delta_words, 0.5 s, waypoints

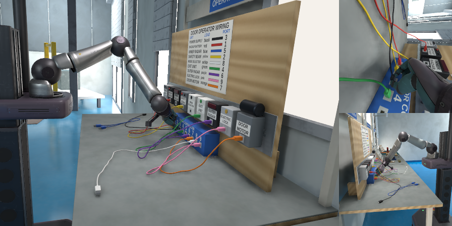R 58 344 1250, 69 67 26, -36 1 93, 1, tips 16 37 123, 15 61 125, 7 45 63, -10 43 56, -22 42 51. Base. Camera 392, 1 21 98, 100 -6 0

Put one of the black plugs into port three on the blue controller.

R right 0 tipaway 0 open 18t499486501i500509500m499499507r500498508l501498508 B500500500
